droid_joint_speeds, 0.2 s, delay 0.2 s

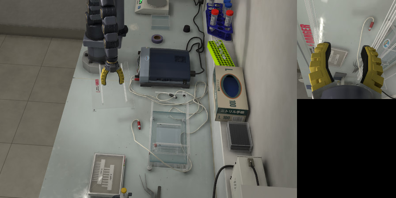R joints -19 7 0 29 -1 12 9, 362 117 1019, 14 2 -99, -20 98 0, 51. Camera 1556 280 2105, -71 -1 -70, -5 100 4

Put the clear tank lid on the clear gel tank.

[-0.13, 0.20, -0.17, -0.31, 0.24, 0.20, 0.49, 0.39]
